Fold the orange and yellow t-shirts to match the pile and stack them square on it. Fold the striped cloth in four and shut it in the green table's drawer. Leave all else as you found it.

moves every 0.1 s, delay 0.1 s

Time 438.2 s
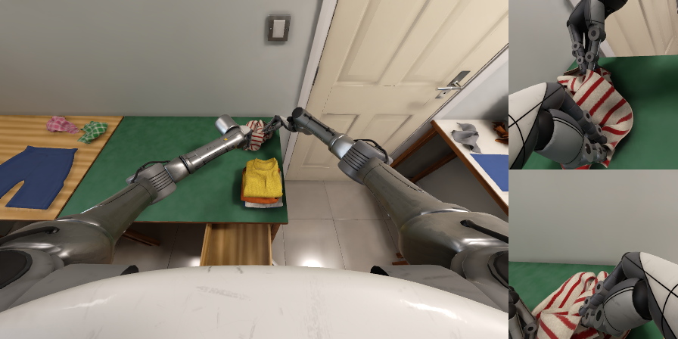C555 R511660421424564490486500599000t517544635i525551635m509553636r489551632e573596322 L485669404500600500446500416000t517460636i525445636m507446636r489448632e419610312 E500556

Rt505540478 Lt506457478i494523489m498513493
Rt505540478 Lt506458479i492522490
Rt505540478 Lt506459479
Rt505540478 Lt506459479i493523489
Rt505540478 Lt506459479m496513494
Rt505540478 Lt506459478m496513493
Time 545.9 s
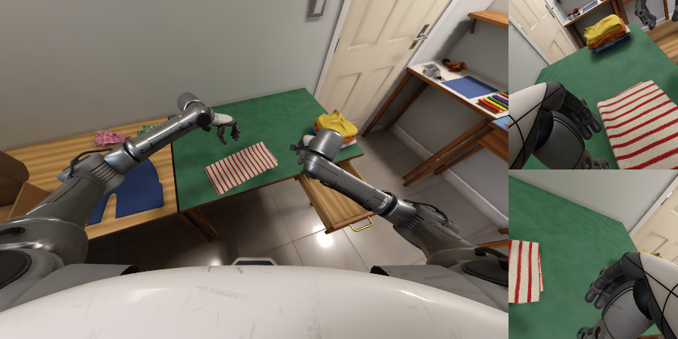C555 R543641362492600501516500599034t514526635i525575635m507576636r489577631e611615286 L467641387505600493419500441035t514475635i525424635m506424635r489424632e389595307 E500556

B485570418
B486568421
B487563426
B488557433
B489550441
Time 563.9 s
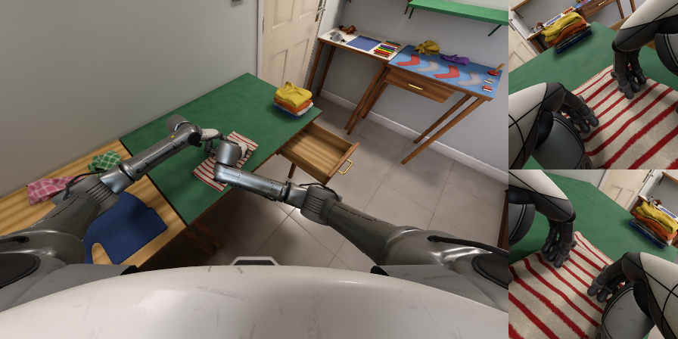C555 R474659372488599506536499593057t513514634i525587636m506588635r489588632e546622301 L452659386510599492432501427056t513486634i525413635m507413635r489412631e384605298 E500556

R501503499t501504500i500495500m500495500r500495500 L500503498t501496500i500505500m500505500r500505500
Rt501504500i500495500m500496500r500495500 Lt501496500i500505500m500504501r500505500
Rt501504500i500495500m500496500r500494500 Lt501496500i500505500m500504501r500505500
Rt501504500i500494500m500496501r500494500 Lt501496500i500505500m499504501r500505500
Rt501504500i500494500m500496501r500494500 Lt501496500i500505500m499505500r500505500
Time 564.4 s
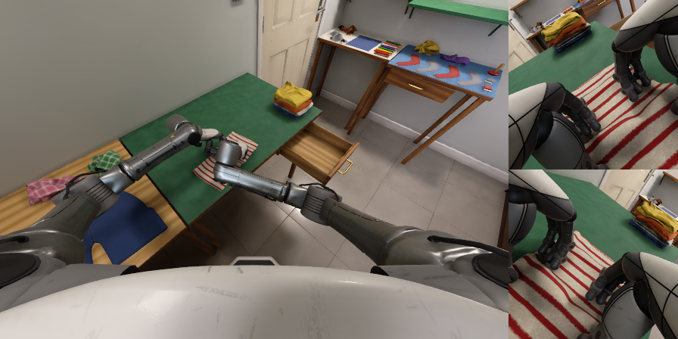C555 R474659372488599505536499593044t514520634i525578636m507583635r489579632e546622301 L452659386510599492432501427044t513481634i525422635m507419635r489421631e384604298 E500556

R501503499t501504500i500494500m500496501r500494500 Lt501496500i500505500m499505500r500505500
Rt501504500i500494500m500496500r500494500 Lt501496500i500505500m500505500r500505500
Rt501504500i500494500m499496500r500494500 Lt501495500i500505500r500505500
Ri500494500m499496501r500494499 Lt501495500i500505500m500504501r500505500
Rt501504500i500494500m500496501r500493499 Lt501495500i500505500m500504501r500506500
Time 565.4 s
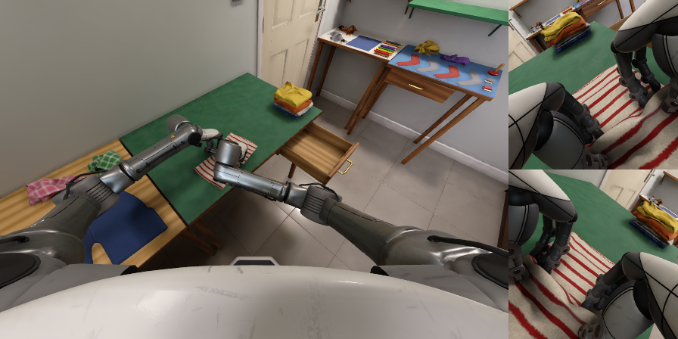C555 R473659372488599505535499594019t515530634i525559635m507572635r489561631e546622301 L452659386510599492432501427019t515469634i525438636m507431635r489437632e384605298 E500556

Rt501506500i500495500m500496501r500495500 Lt501494500i500507500m500504501r500506500
Rt501506500i500494499m500496501r500494500 Lt501494500i500508499m500504501r500506500
R502504499t501506500m500501500r500494500 Lt501494500i500507498m500504500r500506500
Rt501507500 Lt501493499m500505500
Lt500497499m500505500r500503499
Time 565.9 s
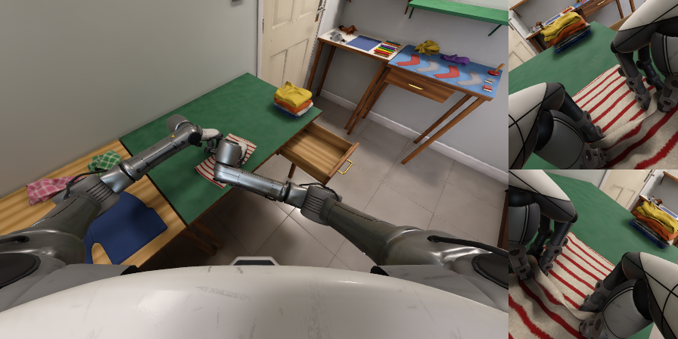C555 R473659372488599505535499594010t516535635i526554636m507570635r489552632e546622301 L452659386510599491432500427006t516464635i526447635m507437635r489447632e384604298 E500556

Rt502515495i497491496m499495499r500503500 Lm500505500
R502503500t503529488i495484493m499490497r500502500 Lm500505500
Rt505539480i493478489m499487496 Lm500505500
Rt505537481i494477488 L499504498t502485496i498507497m499502499
R502503499t505536482i495475488 Lt503471490i495514494m499505497
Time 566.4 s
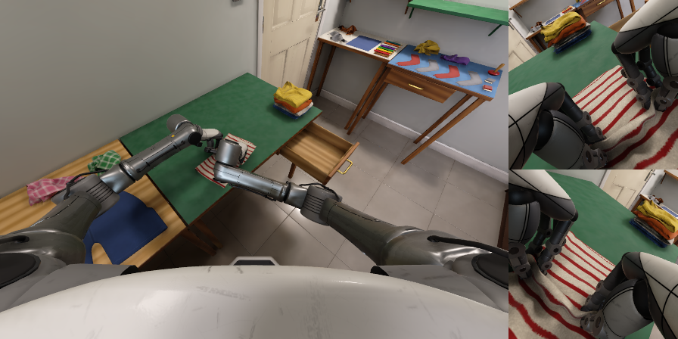C555 R473659372488599505535500593000t517542634i525555636m506561632r489553632e546622301 L452659386510599491432500427003t516465635i525449635m507442635r489449631e384604298 E500556

Rt504535482i493476488 Lt505459481i493520490m499509495
Rt504536482 Lt505460481i492519490
R502503500t505536481r500499500 Lt505461481
Rt505536481m500495498 Lt505462481
Rt505536481 Lt505462482i493522489m499509496
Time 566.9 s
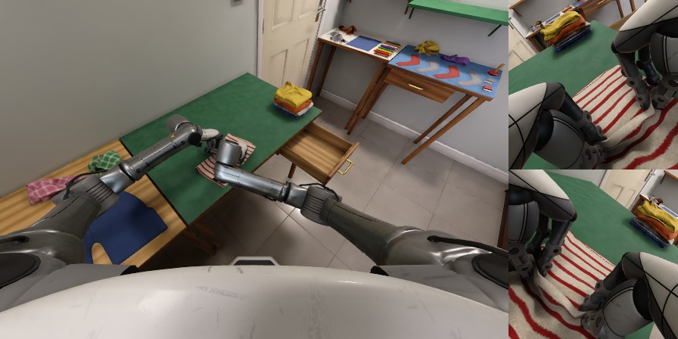C555 R473659372488599505535500594000t517542634i526554636m506561632r489552631e547622301 L452659386510599491432500427000t517461634i525447635m506443634r489449631e384604298 E500556

Rt505536481 L501504499t505462482
Rt505536481 Lt505462482
Rt505536481 Lt505462481
Rt505536481 Lt505462481m501510495
Rt505536481 Lt505462481
Rt505536481 Lt505462481
Rt505536481 Lt505462481
Rt505536481 Lt505462481
Rt505536481 Lt505462481
Rt505536481 Lt505462481
Rt505536481 Lt505462481
Rt505536481 L500504499t505462481
Rt505536481 Lt505462481
Rt505536481 Lt505462481
Rt505536481 Lt505462481
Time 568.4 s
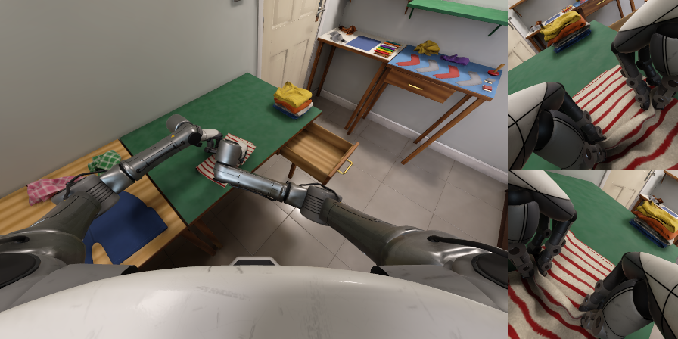C555 R473659372488599505535500594000t517542634i526554636m506561632r489552631e546622301 L452659386510599491432500427000t517461634i525447635m508443634r489449631e384604298 E500556

Rt505536481 Lt505462481
Rt505536481 Lt505462481
Rt505536481 Lt505462481
Rt505536481 Lt505462481
Rt505536481 Lt505462481
Rt505536481 Lt505462481
Rt505536481 Lt505462481
Rt505536481 Lt505462481
Rt505536481 Lt505462481
Rt505536481 Lt505462481
Rt505536481 Lt505462481
Rt505536481 Lt505462481
Rt505536481 Lt505462481
Rt505536481 L500503499t505462481
R502499499t505536481 L501500499t505462481
R502496499t505536481 L501496499t505462481
R502492500t505536481 L500492499t505462481
R501488499t505536481 L500488499t505462481
R501486498t505536481 L501486499t505462481
R501485499t505536481 L501485499t505462481
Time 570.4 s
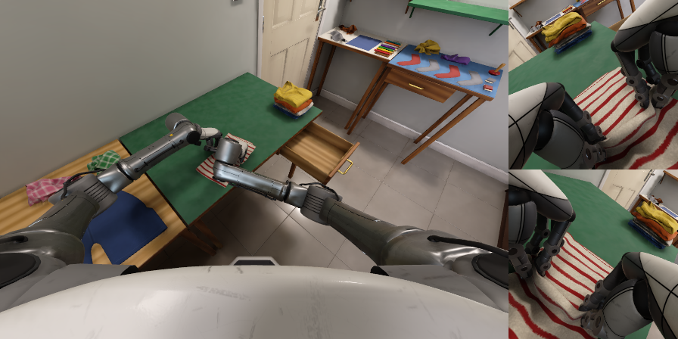C555 R474657371488599505536500593000t517542634i526554636m506561633r489552632e547622300 L452657385510599491432500427000t517461634i525447635m508443634r489449631e383603297 E500556

R501485500t505536481 L501485499t505462481
R500485499t505536481 L501485499t505462481
R501485499t505536481 L501485499t505462481
R501484499t505536481 L501484499t505462481
R501484499t505536481 L501483499t505462481
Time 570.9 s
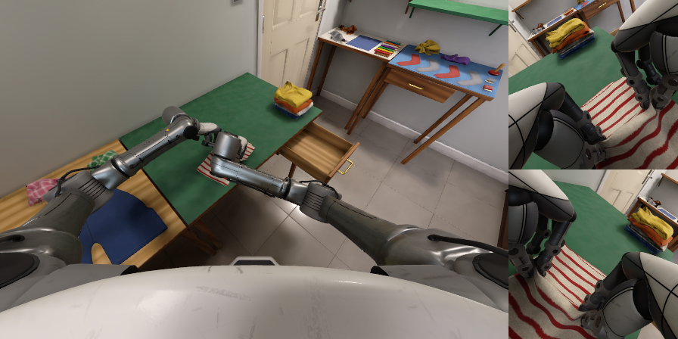C555 R474650372488599505536500593000t517542634i526554636m506561633r489552632e546620302 L452650385510599491432500427000t517461634i525447635m508443634r489449631e381601298 E500556

R501485498t505536481e500494507 L501484499t505462481
R501485499t505536481 L501485499t505462481
R501486499t505536481 L501486499t505462481
R501487499t505536481 L501487499t505462481
R501488499t505536481 L501488499t505462481
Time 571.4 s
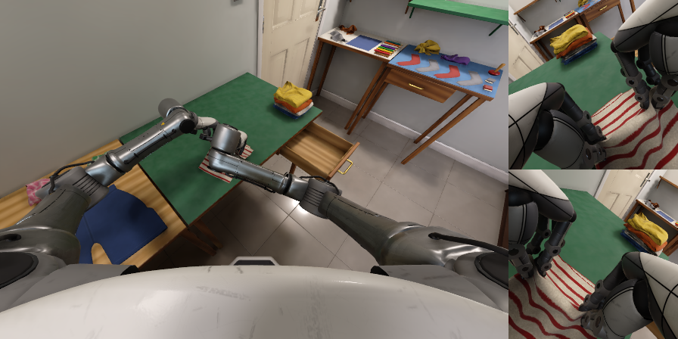C555 R474642372488599505536500593000t517542634i526554636m506561633r489552632e546618304 L452642385510599491432500427000t517461634i525447635m508443634r489449631e380598299 E500556

R501489499t505536481 L501489499t505462481
R501492499t505536481 L501491499t505462481
Rt505536481 Lt505462481
R501498499t505536481 Lt505462481
Rt505536481 Lt505462481
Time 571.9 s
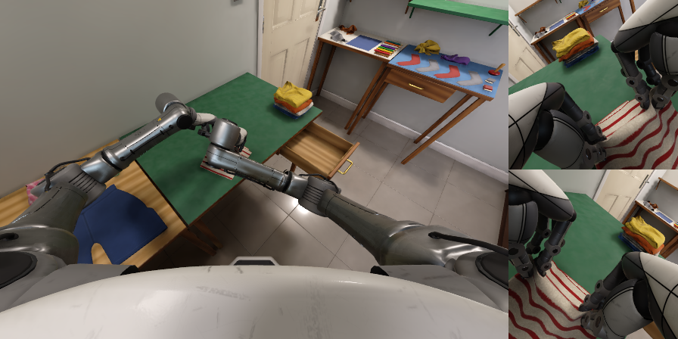C555 R474638372488599505536500593000t517542634i526554636m506561633r489552632e545617306 L452638385510599491432500427000t517461634i525447635m508443634r489449631e379596300 E500556

Rt505536481 Lt505462481
Rt505536481 Lt505462481
R501497499t505536481 L501497499t505462481
R501493499t505536481 L501493499t505462481
R501489499t505536481 L501488499t505462481
R501486498t505536481 L501486499t505462481
R501485498t505536481 L501485499t505462481
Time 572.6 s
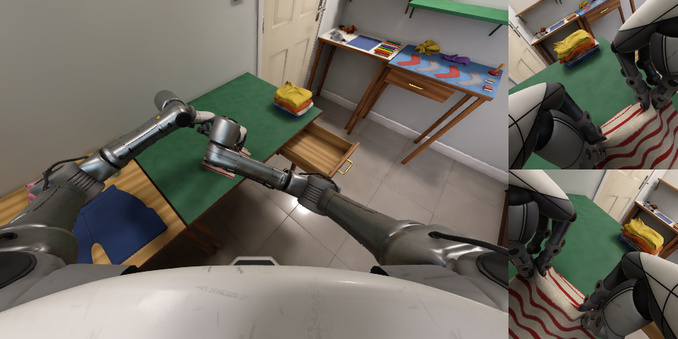C555 R474635372488599505536500593000t517542634i526554636m506561633r489552632e545617306 L452635385510599491432500427000t517461634i525447635m508443634r489449631e379595301 E500556

R501484499t505536481 L501484499t505462481
R502484499t505536481 L501483499t505462481
R502483498t505536481 L500482499t505462481
R502483498t505536481e500493507 L501482499t505462481
R502483498t505536481 L501482498t505462481
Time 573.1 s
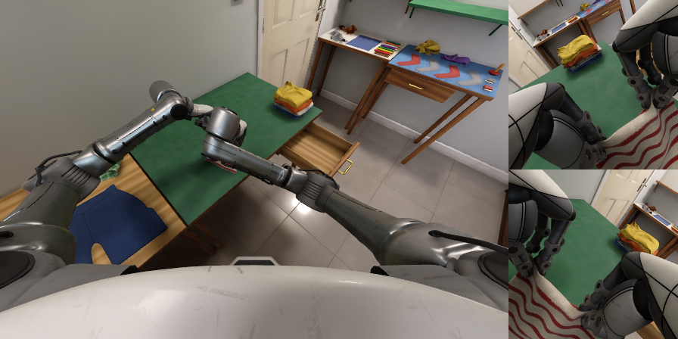C555 R474627371488599505536500593000t517543634i526554636m506561633r489552632e543615308 L452627385510599491432500427000t517461634i525447636m508443634r489449631e378592302 E500556

R503483497500499500500t505536481 L502483497t505462481
R505481496500497500500t505536481e504493507 L503482496500498500500t505462481
R507481494500496500500t505536481e512490511 L505481494500496500500t505462481
R511481492500496500500t505536481e518487514 L508480490500496500500t505462481
R513482490500496500500t505536481e522486514 L510482486500496501500t505462481
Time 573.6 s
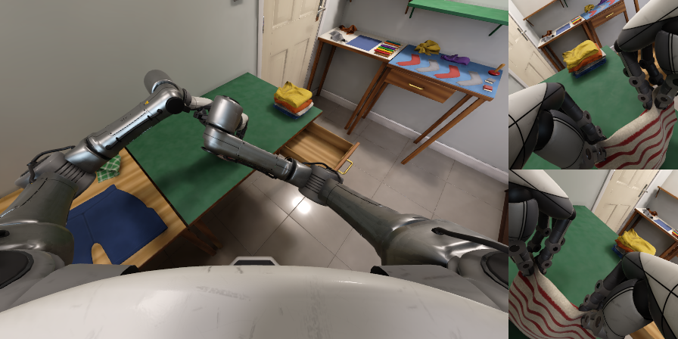C555 R476619370488599505532500595000t517543634i526554636m506560632r489552632e545611312 L453619384510599491435500424000t517461634i525447636m508443634r489449631e377588303 E500556

R515483489500495500500t505536481m500497499e524486514 L512484484500495500500t505462481
R515488488499495500500t505536481e526487512 L512488483499495500500t505462481
R515493489499494500500t505536481e526490508 L512493483499495500500t505462481
R515495489499494500500t505536481e523495503 L512496484500494500500t505462481
R515497489499493500500t505536481 L513498483500493500500t505462481
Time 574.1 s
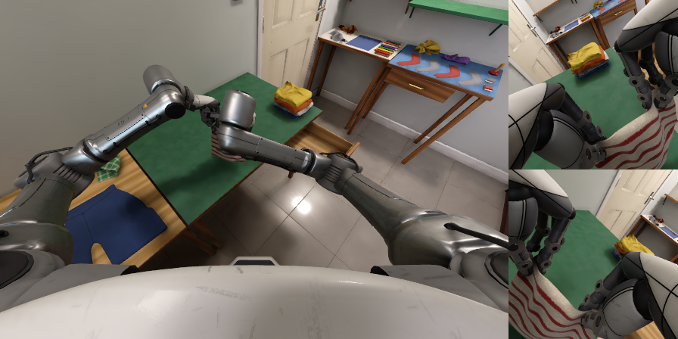C555 R483613365487599504523499597000t517543634i527555636m506559632r489552632e558605318 L459613376511599492442500419000t517461634i525447636m508443634r489449631e376588303 E500556

R515498489500493500500t505536481 L513497483500493500500t505462481
R514498489500493500500t505536481 L513497483500494500500t505462481
R515498489500493500500t505536481 L513498483500494501500t505462481
R515498488499493500500t505536481 L513499483500493501500t505462481
R516499488500493500500t505536481 L514499483500493500500t505462481
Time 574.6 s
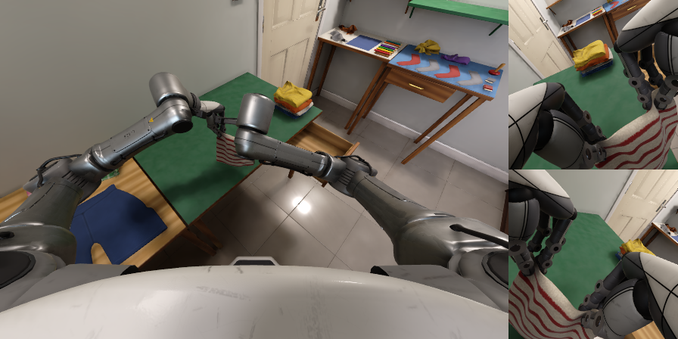C555 R490612359487599502511499599000t517543634i527555636m506559632r489552632e567606316 L465612368511599494452500412000t517461634i525447635m508443634r489449631e378592302 E500556

R515499488500493500500t505536481 L513499482499493500500t505462481
R515499489500493500500t505536481 L513498482499494500500t505462481
R515498489499494500500t505536481 L514498482500494500500t505462481
R515498489500494500500t505536481 L514499483500494500500t505462481
R515499489500494500500t505536481 L513499483500494501500t505462481
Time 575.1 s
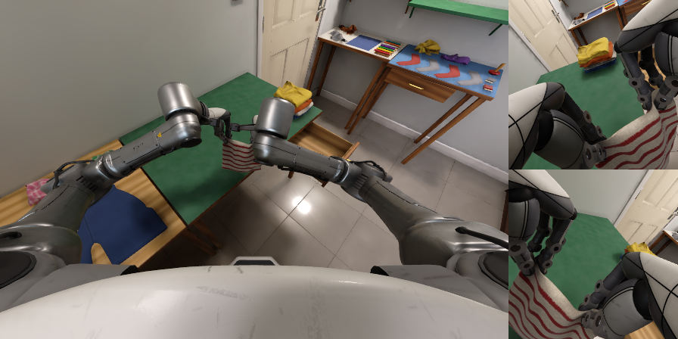C555 R497611354487599500499500600000t517543634i527555636m506559632r489552632e577607312 L471611360513599495463500407000t517461634i525447635m508443634r489449631e382597302 E500556

R514499489500494500500t505536481e521498493 L513499483500494501500t505462481
R514499489499494500500t504535481 L513499483500495500500t505462481
R513499490499494500500t504535481 L513499484500495500500t505462481
R512499490500495500500t504535481 L512499485499495500500t505462481
R512499491500496500500t504535481 L511499486499495501500t505462481
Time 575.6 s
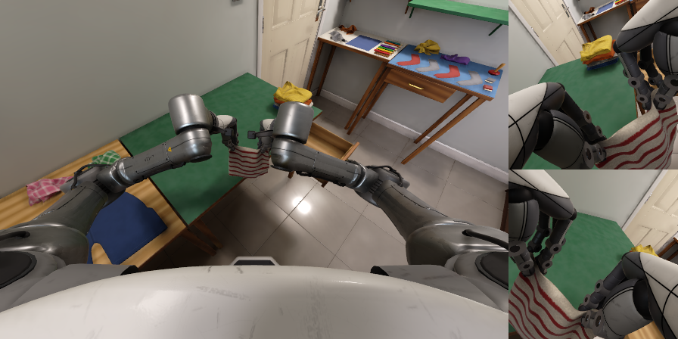C555 R504612349487599498489500599000t517543634i527555636m506559632r489552632e586608309 L477611352513599497473500404000t517461634i525447635m508443634r489449631e388601304 E500556

R511500491500496500500t504535481 L511499486500496501500t505462481
R511500492500496500500t504535481 L510499487500496500500t505462481
R509499492500496500500t504535481 L509499488500497500500t505462481
R507499493500497500500t504535481 L506499490500497500500t505462481
R504499496t504535481 L504499494t505462481
